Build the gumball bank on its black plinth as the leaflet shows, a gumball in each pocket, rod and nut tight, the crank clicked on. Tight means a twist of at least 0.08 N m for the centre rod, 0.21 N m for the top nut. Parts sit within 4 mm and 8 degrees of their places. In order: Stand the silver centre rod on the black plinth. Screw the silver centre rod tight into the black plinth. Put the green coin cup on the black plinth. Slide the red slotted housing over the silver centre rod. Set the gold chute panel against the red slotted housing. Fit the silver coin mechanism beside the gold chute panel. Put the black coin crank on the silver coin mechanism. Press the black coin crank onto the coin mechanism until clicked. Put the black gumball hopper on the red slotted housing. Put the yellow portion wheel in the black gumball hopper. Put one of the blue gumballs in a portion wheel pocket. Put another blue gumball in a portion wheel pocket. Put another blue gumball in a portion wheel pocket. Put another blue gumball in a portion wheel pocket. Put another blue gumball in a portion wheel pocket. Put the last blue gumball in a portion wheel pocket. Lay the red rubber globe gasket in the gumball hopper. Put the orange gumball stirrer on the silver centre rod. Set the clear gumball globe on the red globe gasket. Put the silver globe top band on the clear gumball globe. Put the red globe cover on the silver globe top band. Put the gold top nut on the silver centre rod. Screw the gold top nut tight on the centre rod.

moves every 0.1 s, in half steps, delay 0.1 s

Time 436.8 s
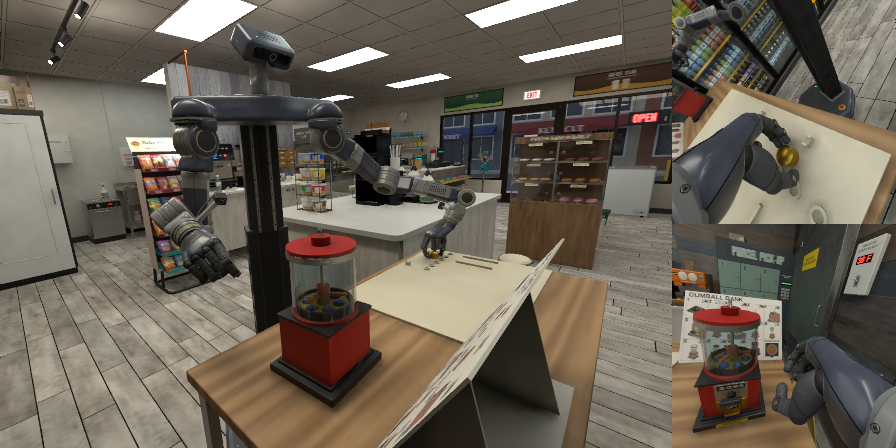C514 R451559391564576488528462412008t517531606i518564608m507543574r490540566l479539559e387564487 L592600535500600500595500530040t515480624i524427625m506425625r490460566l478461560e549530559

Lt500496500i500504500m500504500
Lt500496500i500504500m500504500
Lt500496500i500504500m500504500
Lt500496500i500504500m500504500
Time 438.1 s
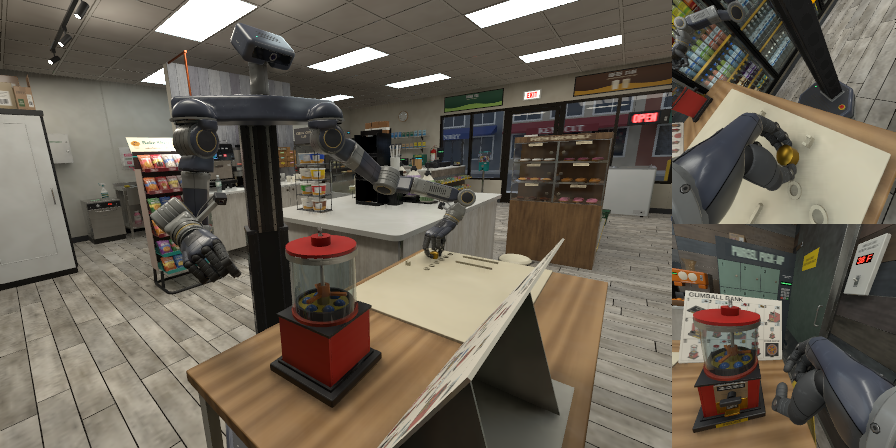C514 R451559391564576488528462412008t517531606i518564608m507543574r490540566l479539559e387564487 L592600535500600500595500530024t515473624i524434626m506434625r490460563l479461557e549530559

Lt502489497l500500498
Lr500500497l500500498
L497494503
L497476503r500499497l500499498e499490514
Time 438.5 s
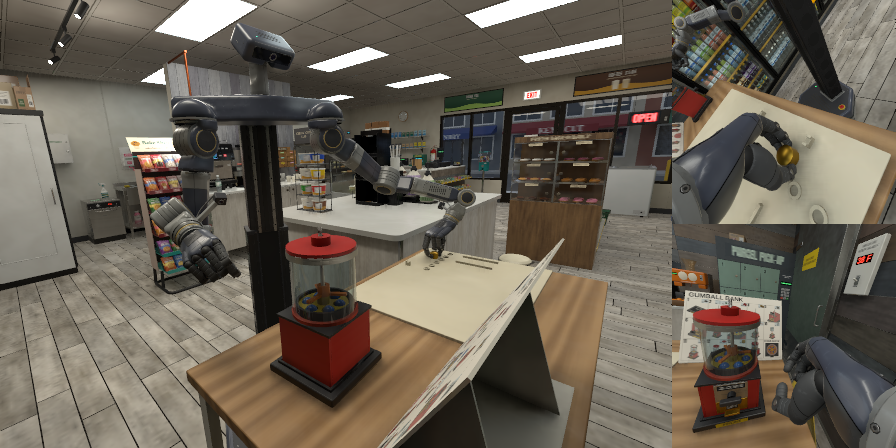C514 R451559391564576488528462412008t517531606i518564608m507543574r490540566l479539559e387564487 L592600535500600500595500530024t515473624i524434625m506434625r490460560l479460554e549530559

L497456500e498486520
L491444492499496498500e494492524
L483444480499492498500t501488497i499508498m500505498r500499499l500499498
L469452460500486500500t502486497m500506498
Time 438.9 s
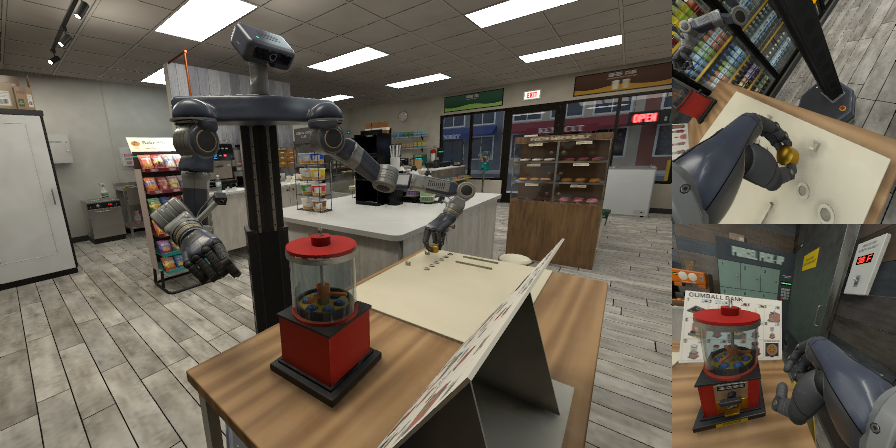C514 R451559391564576487528462412008t517531606i518564608m507543574r490540566l479539559e387564487 L591590533501600500595499532024t515473624i524434625m506434625r490459558l479459552e547528564

L455462441500480503500t502484496i498509498r499499499
L448464429498474501500i498510498m500507498r499499499
L443462423500472500500i498510497r500499499e470532504
L442460421500472500500r500498499e473530499
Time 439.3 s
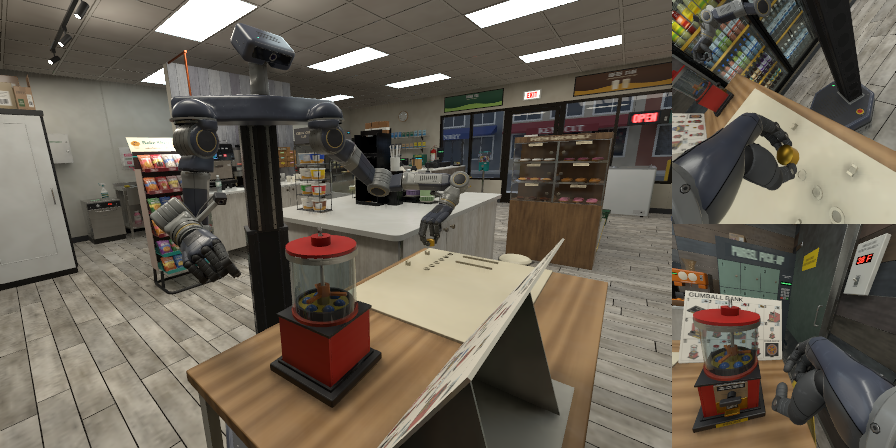C514 R451559391564576488528462412008t517531606i518564608m507543574r490540566l479539559e387564487 L582582520501600500588500547023t515472624i524434626m506435625r490458556l478458551e541535566

L440462420498470501500e474530491
L442462418498470501500e477530485
L442462421498470501500e482528481
L442462421498470501500e486526480
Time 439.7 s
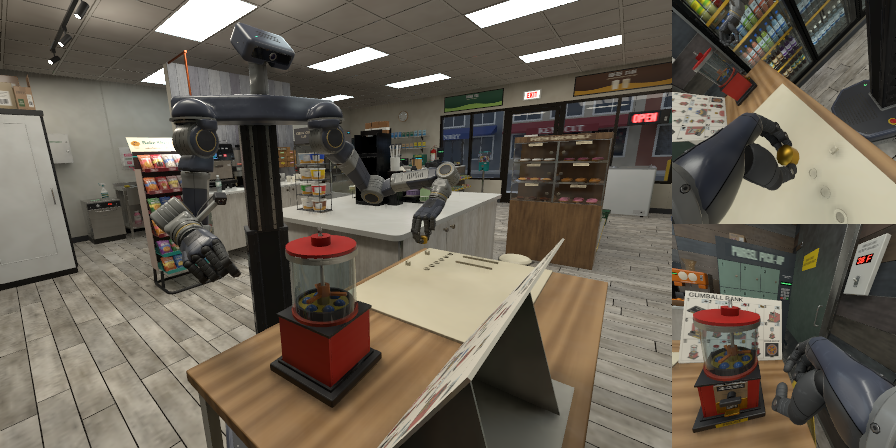C514 R451559391564576487528462412008t517531606i518564608m507543574r490540566l479539559e387564487 L569573501501600500576499565023t515473624i524434625m506435625r490457556l478458551e536541563

L442462418500472500500
L442462418500472500500
L442462421498470501500
L442462421498470501500
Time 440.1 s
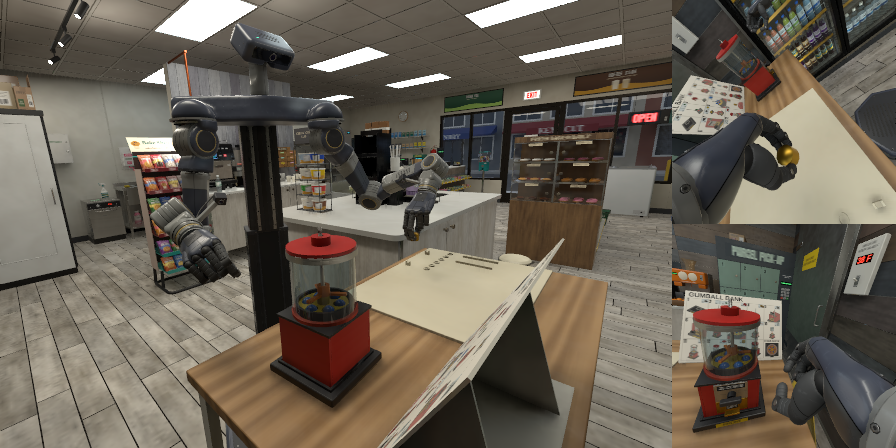C514 R451559391564576488528462412008t517531606i518564608m507543574r490540566l479539559e387564487 L557565483501600500560499580023t515473624i524434625m506435625r490457556l478458551e535546557

L442460421498472501500
L442460421500472500500e522496461
L442462421500470500500e528492456
L442462421500470500500e532490447
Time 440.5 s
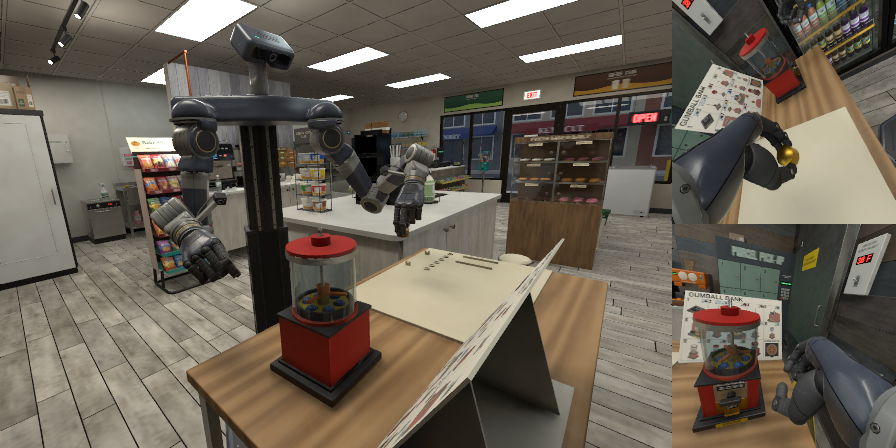C514 R451559391564576487528462412008t517531606i518564608m507543574r490540566l479539559e387564487 L544557465500600501541499591023t515473624i524434625m506435625r490457556l478458551e539545548

L442462418498470501500e535484436
L442462418498470501500
L442462421499470498500
L442462421499472498500
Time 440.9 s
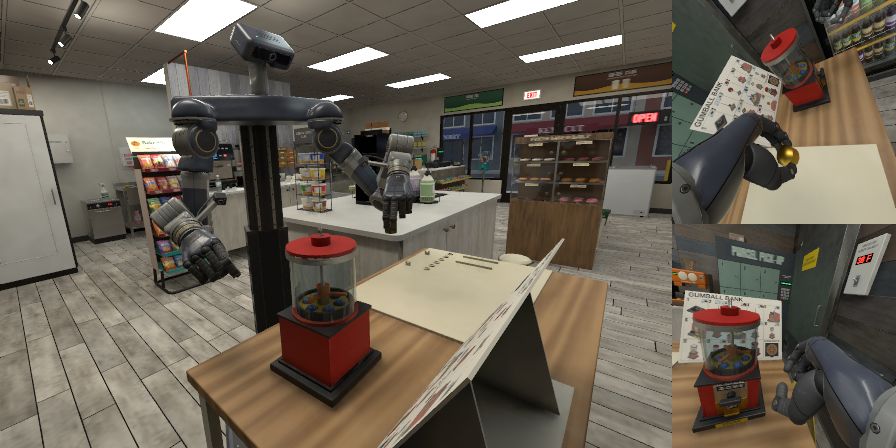C514 R451559391564576487528462412008t517531606i518564608m507543574r490540566l479539559e387564487 L532549446500600501519499598023t515473624i524434625m506435625r490457556l478458551e547540531

L442462421498472501500
L442462421498470501500
L442462421499470498500
L442462421500470500500e493448389
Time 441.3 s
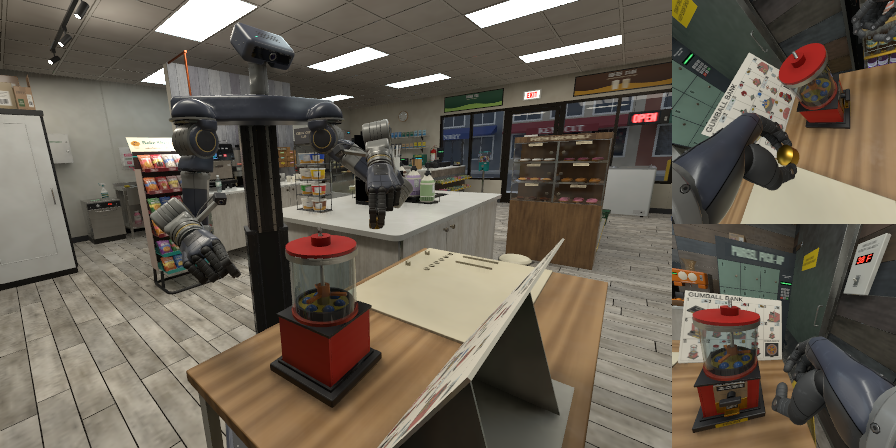C514 R451559391564576487528462412008t517531606i518564608m507543574r490540566l479539559e387564487 L520541428500600501497499600023t515473624i524434625m506435625r490457556l478458551e550532507

L442460421498470501500e482444392
L442460421497472500500
L442462421499472498500
L444462421500470500500
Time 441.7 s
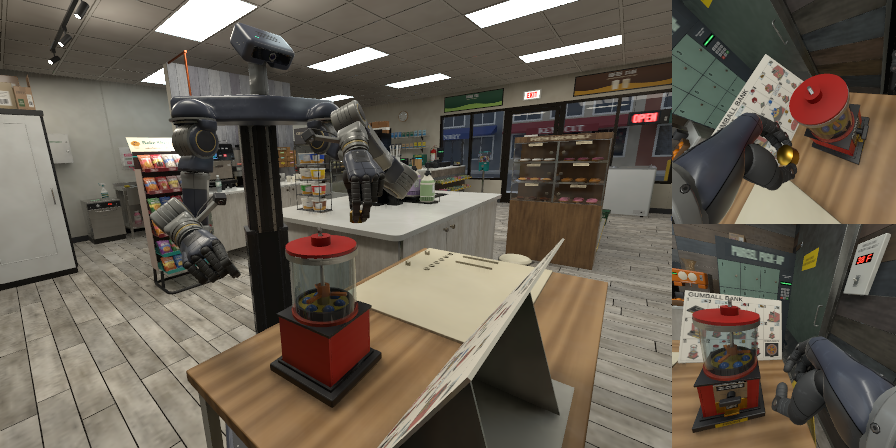C514 R451559391564576487528462412008t517531606i518564608m507543574r490540566l479539559e387564487 L507532410500600500475500597023t515473624i524434625m506435625r490457556l478458551e543519483

L444462421498470501500
L444464424497472500500
L448470432499476498500e430442436
L464498451499482498500
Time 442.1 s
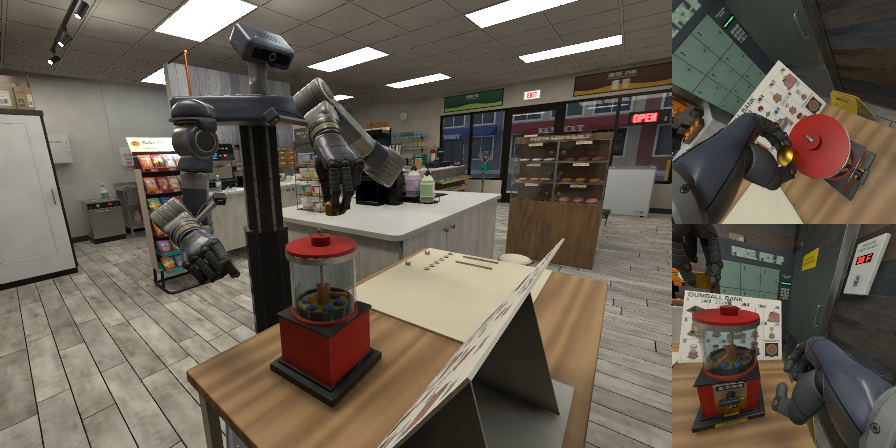C514 R451559391564576488528462412008t517531606i518564608m507543574r490540566l479539559e387564487 L495525392500600500454499589023t515473624i524434625m506435625r490457556l478458551e528507466

L482526476499490498500
L496526493
L503508500
L504500505498500501500
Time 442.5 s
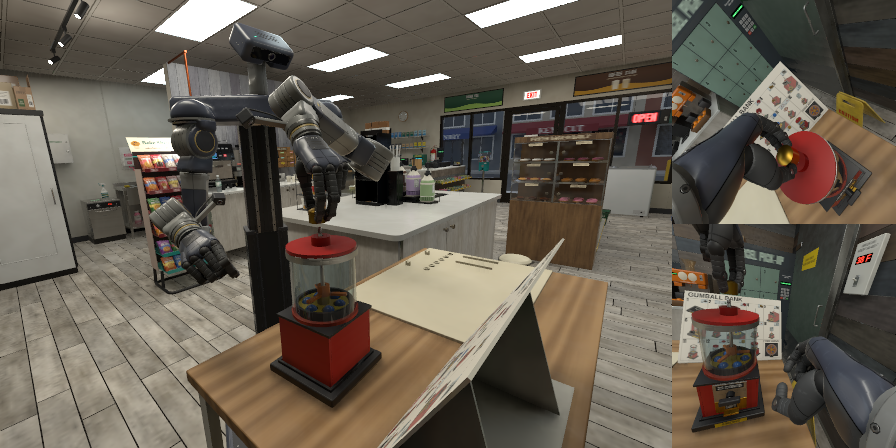C514 R450559391564576488528462412008t517531606i518564608m507543574r490540566l479539559e387564487 L491528386501600500449500586023t515473624i524434625m506435625r490457556l478458551e524507464

hold
hold
L501504504498500501500
L504510507
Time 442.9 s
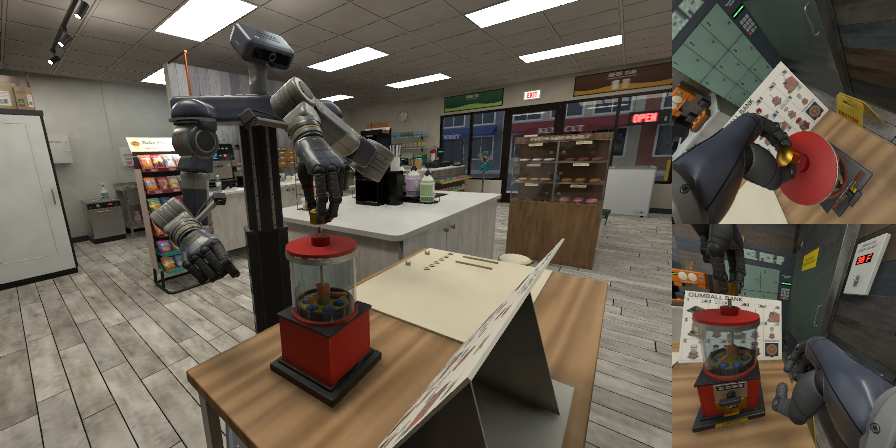C514 R450559391564576488528462412008t517531606i518564608m507543574r490540566l479539559e387564487 L491528386500600500449500586023t515473624i524434625m506435625r490457556l478458551e525508465

L504514507500500503500t500484495m500506497
L501514504
L500514503
L500514503
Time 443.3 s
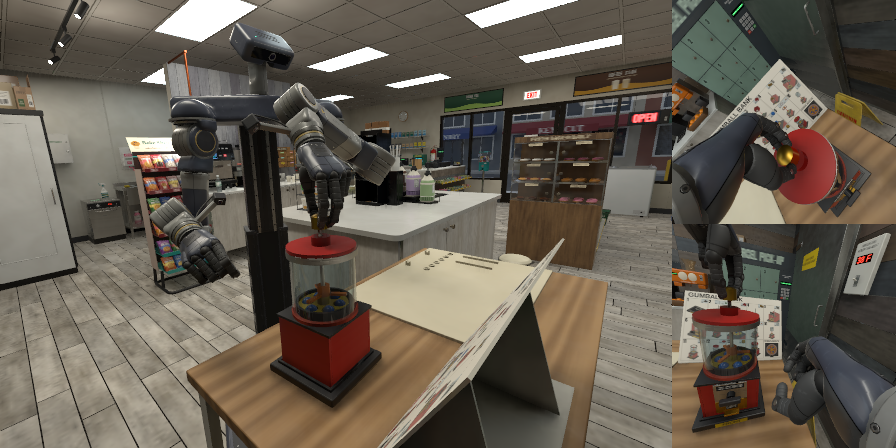C514 R451559391564576488528462412008t517531606i518564608m507543574r490540566l479539559e387564487 L492531386498600499448500586023t515473624i524434625m506435625r490457556l478458551e526510466

L501508504
L501502504
hold
hold
L501500504500516500500t502485496
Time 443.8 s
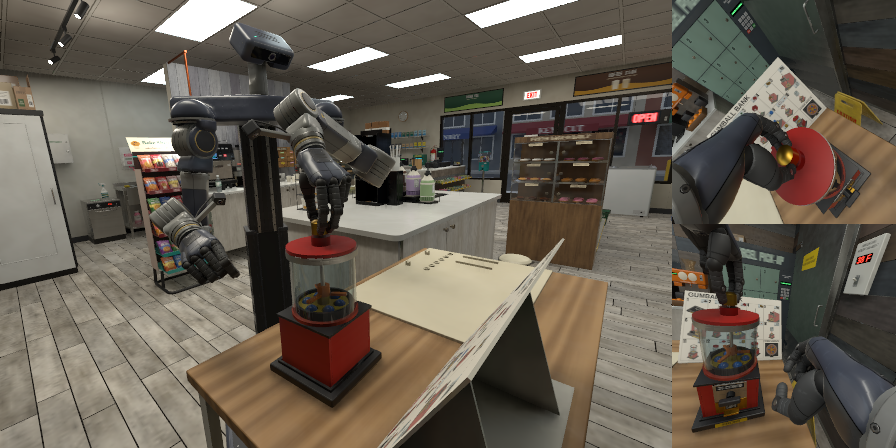C514 R450559391564576488528462412008t517531606i518564608m507543574r490540566l479539559e387564487 L491533386499600499448500586023t514472624i524434625m506435625r490457556l478458551e526511466

L501500504500534500500
L501500504500552500500t501486497m500505499
L501500504500566500500e536506524
L501500504500582500500
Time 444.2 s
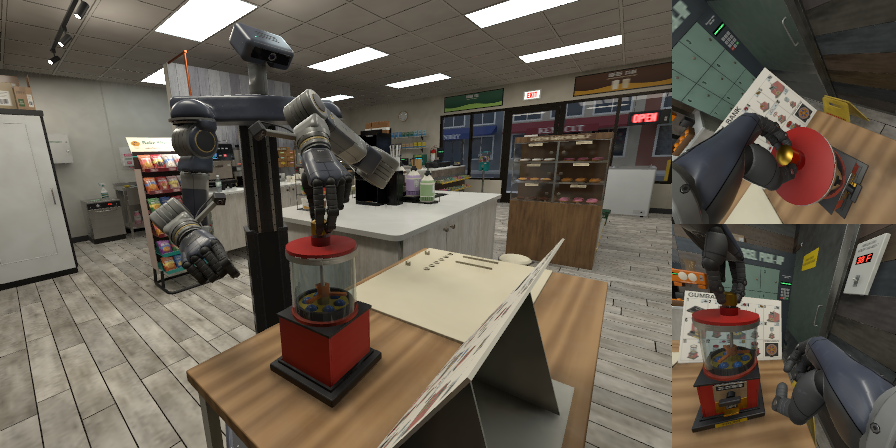C514 R450559391564576488528462412008t517531606i518564608m507543574r490540566l479539559e387564487 L492533386499600500476500597023t515472624i524434625m506435625r490457556l478458551e532513470

L501500504500594500500
L501500504500598503500t500488497
L503500503500598503500m500506498
L503500503498598501500
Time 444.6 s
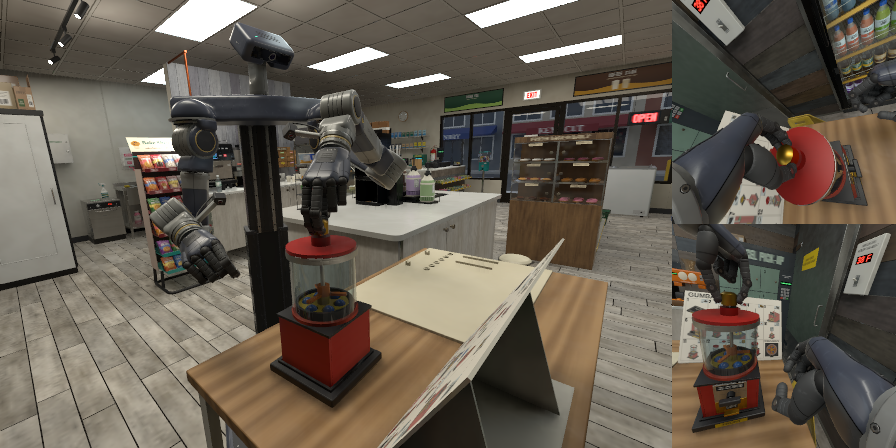C514 R451559391564576488528462412008t517531606i518564608m507543574r490540566l479539559e387564487 L492533386499600501545499590023t515472624i524433625m506434625r490457556l478458551e534513472

L500500503500598500500
L500498503500588500500
L501500504498574501500
L501500504498562501500
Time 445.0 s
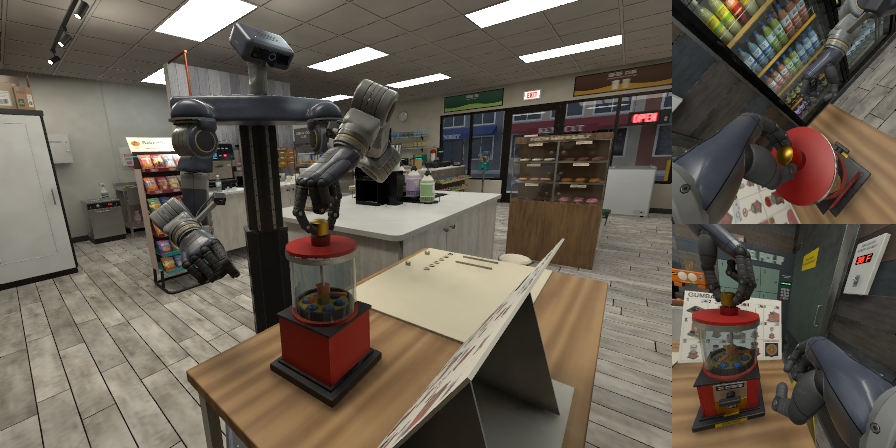C514 R450559391564576488528462412008t517531606i518564608m507543574r490540566l479539559e387564487 L492533386500600501591499541023t515472624i524434625m506434625r490457556l478458551e526504464

L501498504500536500500
hold
L501498504500502500500
hold
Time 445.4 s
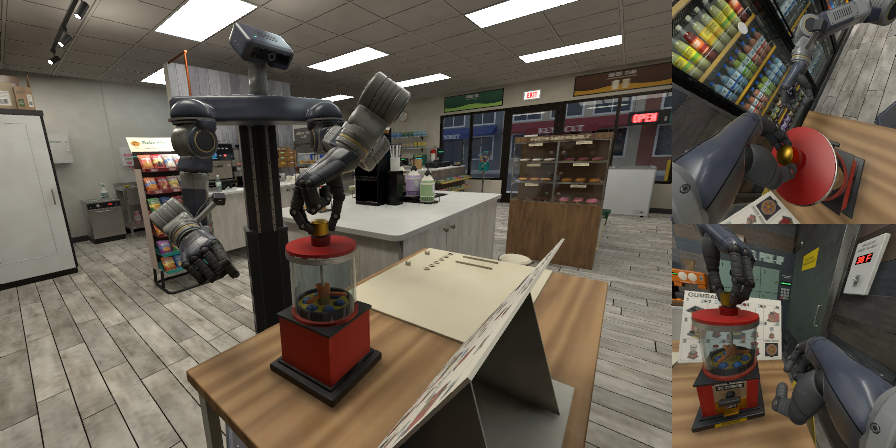C514 R450559391564576488528462412008t517531606i518564608m507543574r490540566l479539559e387564487 L492533386500600501598500519023t515472624i524434625m506435625r490457556l478458551e521499461

hold
L498500507499498498500t500491498i499507499m500504499
L496500508497496500500t500498500i500502500m500501500
L496500508498494501500t500501500i500499500m500499500
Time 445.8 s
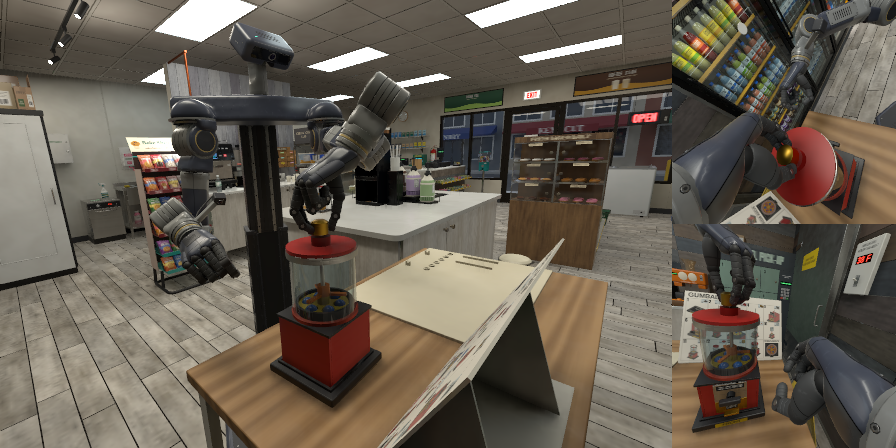C514 R450559391564576488528462412008t517531606i518564608m507543574r490540566l479539559e387564487 L491533386500600501598500520024t515473625i524434626m506435625r490457556l478458551e522500462

L498502507500488500500t501502500i500497500m500497500
L500502506500468500500i500497500e532524520
L498500504500444500500
L500498503500422500500
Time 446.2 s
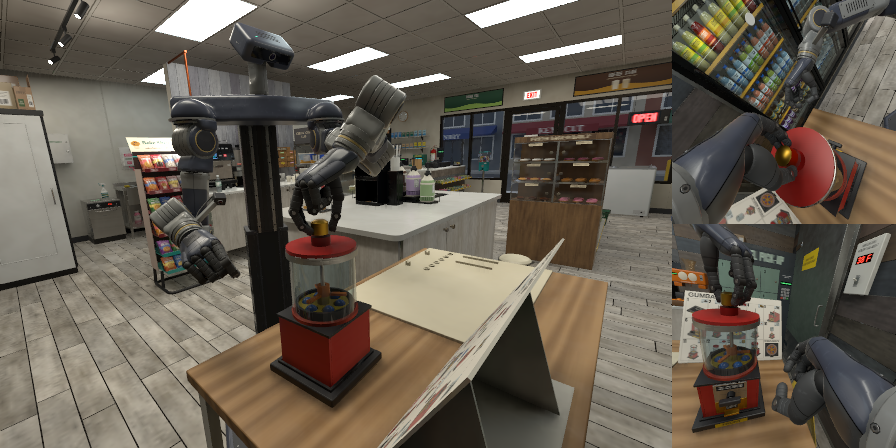C514 R450559391564576488528462412008t517531606i518564608m507543574r490540566l479539559e387564487 L491534386500600501592500538030t515476625i524431626m506432625r490457556l478458551e529506466

L501498502500408500500m500499500r500501502l500501501
L500498503500402500500
L497498503500400500500l500501501
L497498500498400501500r500500502l500500502
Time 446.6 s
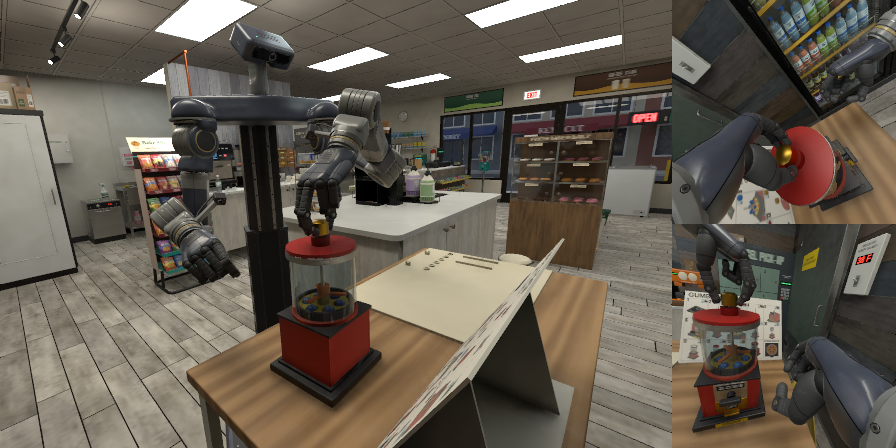C514 R451559391564576488528462412008t517531606i518564608m507543574r490540566l479539559e387564487 L492533387501600501546499589030t515476625i524431626m506431625r490458557l478459552e535513473

L498500501498400501500r500500503l501501503e486492486
L498500501500400500500r500500504
L500498500502400499500r500500503l501502503
L500498500502400499500l501501503
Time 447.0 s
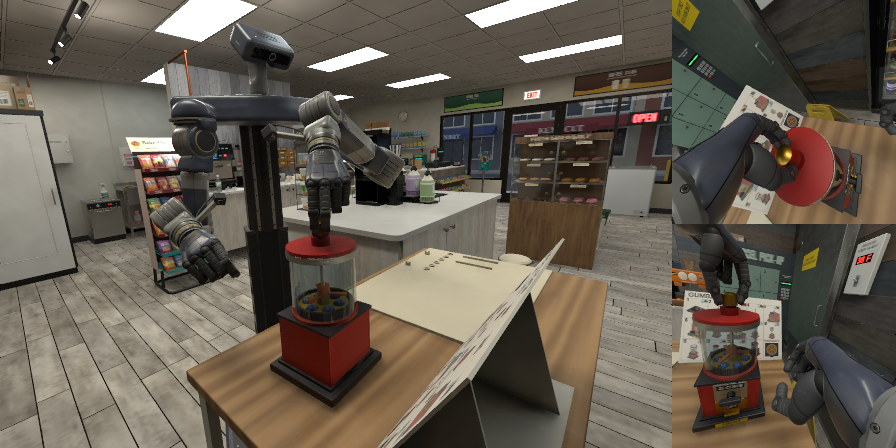C514 R451559391564576488528462412008t517531606i518564608m507543574r490540566l479539559e387564487 L491533386499600500472500596030t515476625i524431626m506431625r490458561l479461555e529511468

L501498502500400500500r500500502l500500502e426472455
L500498503502398499500l500500502
L501498504502400499500r500501501
L501500504502410499500r500501501l500500501
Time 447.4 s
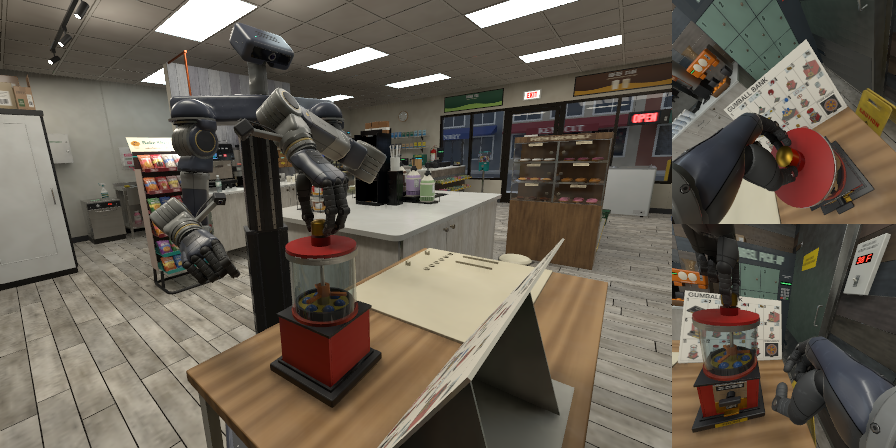C514 R450559391564576488528462412008t517531606i518564608m507543574r490540566l479539559e387564487 L492533386500600499414500550031t515477625i524431626m506431625r490458563l479461558e511505459

L501500504502420499500l500499501
L501498504500438500500t500498499r500501501
L501498504500468500500
hold
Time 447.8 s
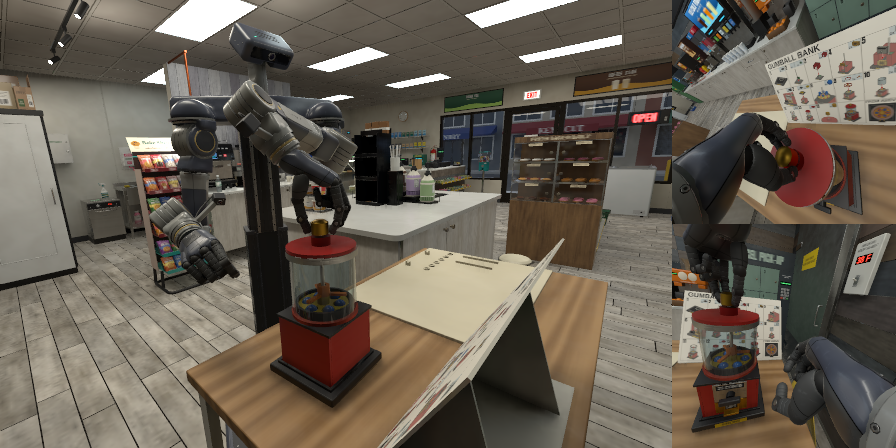C514 R450559391564576488528462412008t517531606i518564608m507543574r490540566l479539559e387564487 L492533386500600499400500499031t515476624i524431626m506431625r490459564l478461559e497499456

L502500506
hold
hold
Lt500499500
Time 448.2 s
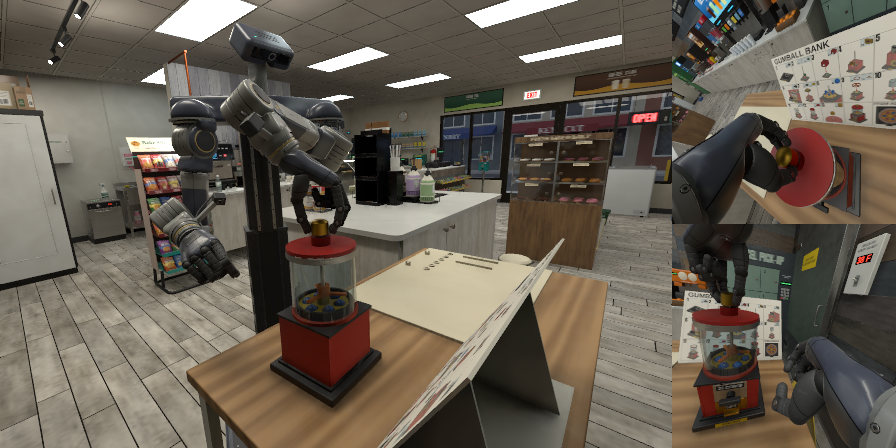C514 R450559391564576488528462412008t517531606i518564608m507543574r490540566l479539559e387564487 L492533386500600499400500498031t515476624i524431626m506431625r490459565l478461559e497499456

hold
L502498506
L504498507
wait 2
Lt500499500i500502500m500501500r500500501l501500501
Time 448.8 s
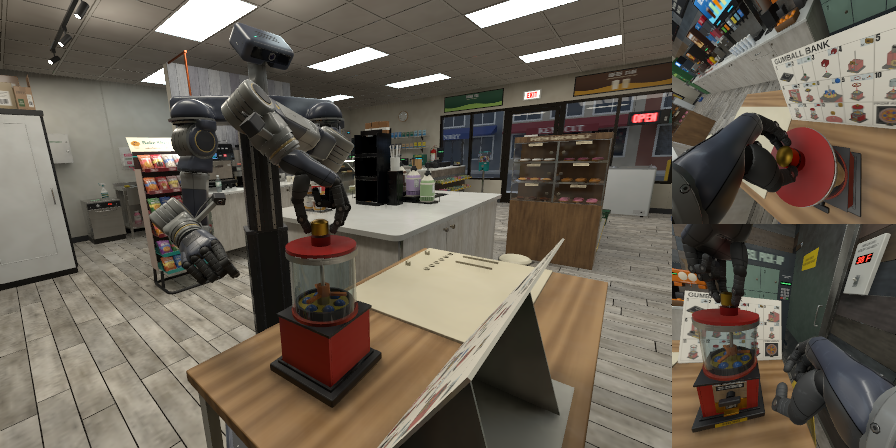C514 R450559391564576488528462412008t517531606i518564608m507543574r490540566l479539559e387564487 L492533386500600499400500498031t515476624i524431626m506431625r490459565l478461559e497499456

L503498503501502502500t499500500i500506500m500505500
L501498502t500501500
L501498502500504500500i500506500m500505500
L500498503500506500500t500499500i500501500m500505500e507492499
L500498503500508500500t500497499i500503499m500501499e508498501
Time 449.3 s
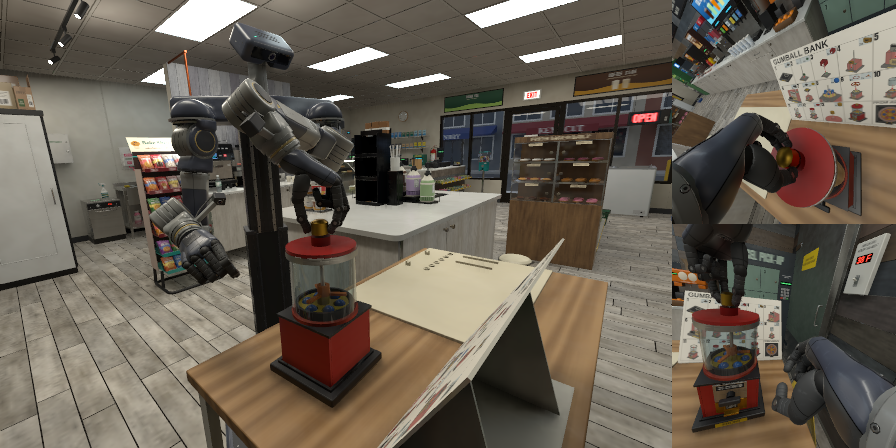C514 R450559391564576488528462412008t517531606i518564608m507543574r490540566l479539559e387564487 L492533386500600500400500501027t515478624i524436626m506436626r490459566l479461560e498498456

L498498504500514500500t501491498i499505498m500502498r500500499l500500498e515506503
L498498504500528500500t501488498i499506498m500504498r500500497
L500498503500542500500t500490498l500500497
L500498503498558501500i499507498r500500497
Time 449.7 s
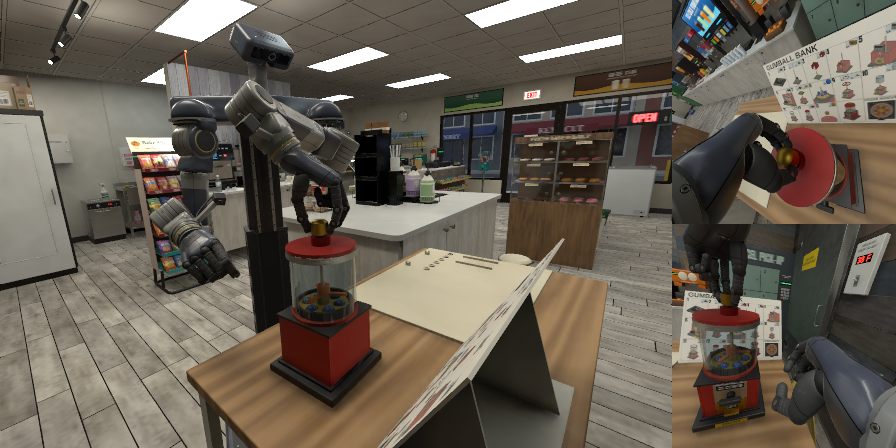C514 R450559391564576488528462412008t517531606i518564608m507543574r490540566l479539559e387564487 L492533386500600501401500517025t516475624i524436626m506436625r490459564l479461558e505502457

L500498503498572501500m500505498r500500497l501500497
L500498503500588500500r500500497
L498498504501600502500r500500497l501499498e585528539
L498498504501604502500r500500497l500500498
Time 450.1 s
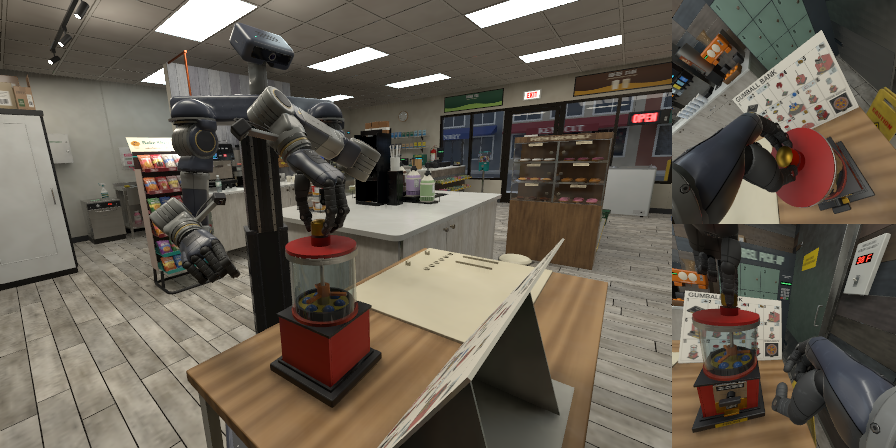C514 R451559391564576488528462412008t517531606i518564608m507543574r490540566l479539559e387564487 L492533386500600501428500570024t516475624i524436625m506436625r490460560l479461555e522509464

L498498507498604501500t499490498m500506498l500500498e570522543
L498496507498604501500t499489498i499508498r500499498l500500498
L498496507500604500500t499488497m500507497
L498498507501602502500i498509497m500508497l500499499
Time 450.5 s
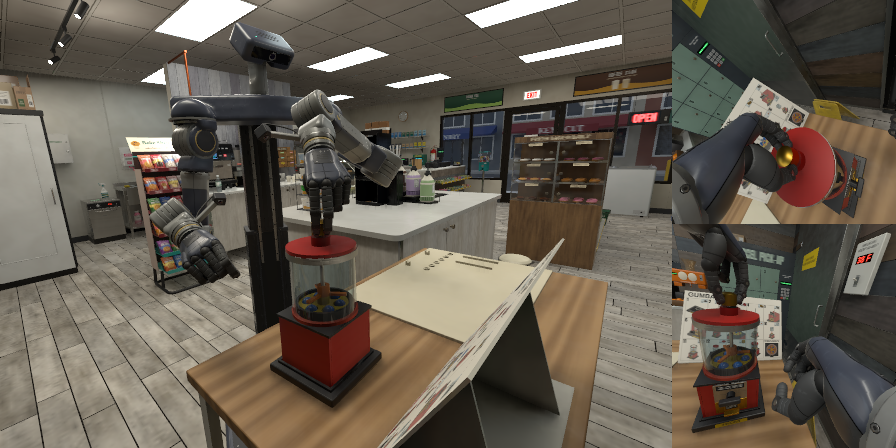C514 R451559391564576488528462412008t517531606i518564608m507543574r490540566l479539559e387564487 L491533386501600501500499600024t516474624i525436626m506435625r491459557l479460552e534513472

L500496506500602503500r499499499
L501496507500600503500l500499499
L501496507501598502500
L501496507501592502500r500499499l500499499
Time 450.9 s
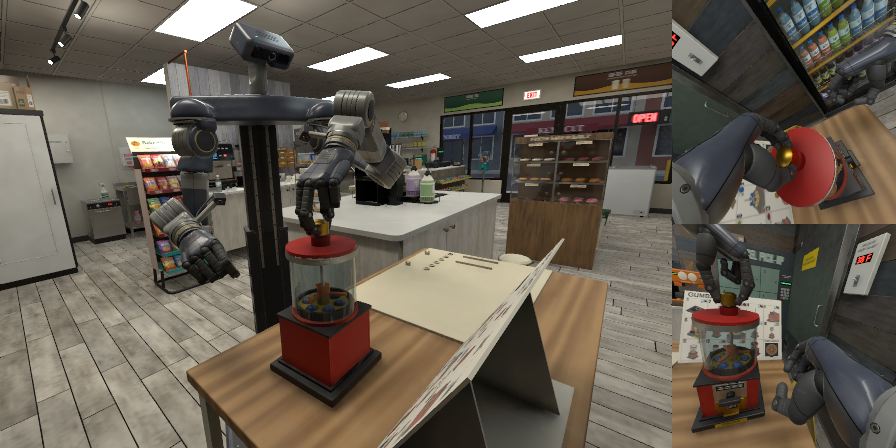C514 R450559391564576488528462412008t517531606i518564608m507543574r490540566l479539559e387564487 L491534386501600500570499572024t515474624i524436625m506435625r490458556l478459551e532511470

L501496507501584502500
L501496507501572502500
L501496507501542502500
L501496507500514500500
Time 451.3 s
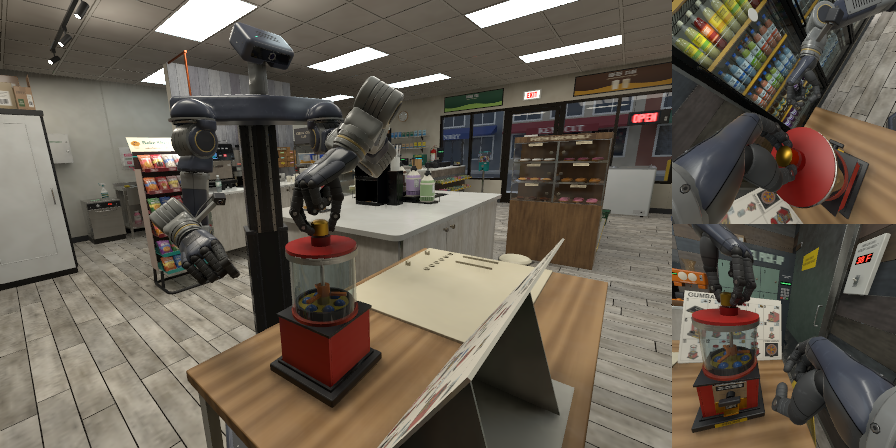C514 R450559391564576488528462412008t517531606i518564608m507543574r490540566l479539559e387564487 L491533386500600500598500522024t515474624i524436625m506435625r490457556l478458551e523501462

hold
hold
L502496506500498500500t500492499i499506499m500506498
L502496506500496500500t500498500i500502500m500502500
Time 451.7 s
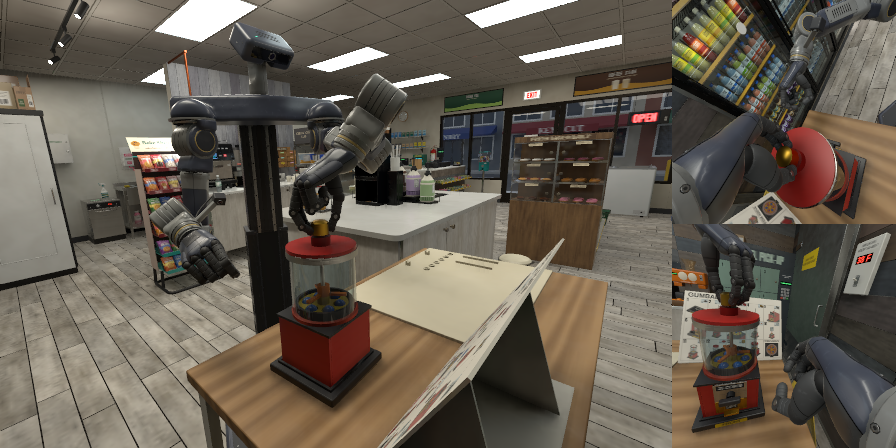C514 R450559391564576488528462412008t517531606i518564608m507543574r490540566l479539559e387564487 L491533386500600499598500519024t515475624i524436625m506435625r490457556l478458551e523501462

L502496506500492500500t500501500i500499500m500499500
L502498506500486500500t500502500i500498500m500498500e514504504
L502498506501468502500
L501498504501444502500
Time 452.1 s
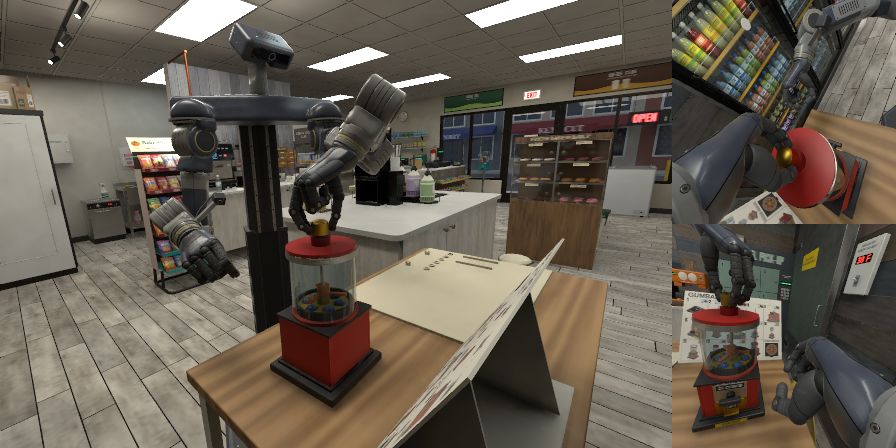C514 R450559391564576488528462412008t517531606i518564608m507543574r490540566l479539559e387564487 L491533386501600499596500528028t515476624i524434626m506432626r490457556l478458551e527504465

L501500504502422499500t500499499
L501500502502408499500t500499500i500500499m500501499
L500500503500402500500t500499500e532520528
L500498503498400501500i499500499
